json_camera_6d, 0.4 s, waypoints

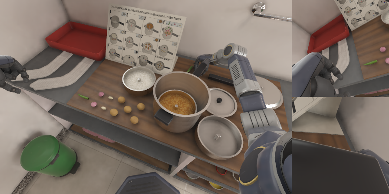R 302 -147 806, -1 56 83, -39 -77 52, 24, tips 15 27 125, 24 67 126, 6 66 125, -10 41 66, -21 39 60. L -401 -40 455, 0 58 82, -12 81 -58, 15, tips 15 -26 124, 15 -68 125, 7 -43 74, -10 -41 66, -22 -39 60. Base. Head -9 54. Camera 603, 0 -58 -82
{"right": {"position": [0.302, -0.147, 0.806], "rotation": [-0.922, 0.313, -0.226, -0.386, -0.765, 0.515], "gripper": 0.024, "thumb": [0.015, 0.027, 0.125], "index": [0.024, 0.067, 0.126], "middle": [0.006, 0.066, 0.125], "ring": [-0.010, 0.041, 0.066], "little": [-0.021, 0.039, 0.060]}, "left": {"position": [-0.401, -0.040, 0.455], "rotation": [0.993, 0.096, -0.064, -0.116, 0.810, -0.575], "gripper": 0.015, "thumb": [0.015, -0.026, 0.124], "index": [0.015, -0.068, 0.125], "middle": [0.007, -0.043, 0.074], "ring": [-0.010, -0.041, 0.066], "little": [-0.022, -0.039, 0.060]}, "base": [0.000, 0.000, 0.000], "head": [-0.148, 0.951]}

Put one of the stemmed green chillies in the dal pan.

{"right": {"position": [0.302, -0.146, 0.808], "rotation": [-0.923, 0.313, -0.225, -0.385, -0.766, 0.514], "gripper": 0.016, "thumb": [0.015, 0.032, 0.125], "index": [0.024, 0.061, 0.126], "middle": [0.006, 0.062, 0.125], "ring": [-0.010, 0.041, 0.065], "little": [-0.021, 0.039, 0.059]}, "left": {"position": [-0.401, -0.040, 0.455], "rotation": [0.993, 0.096, -0.064, -0.116, 0.810, -0.575], "gripper": 0.015, "thumb": [0.015, -0.026, 0.124], "index": [0.015, -0.067, 0.125], "middle": [0.007, -0.043, 0.074], "ring": [-0.010, -0.041, 0.065], "little": [-0.021, -0.040, 0.060]}, "base": [0.000, 0.000, 0.000], "head": [-0.146, 0.951]}
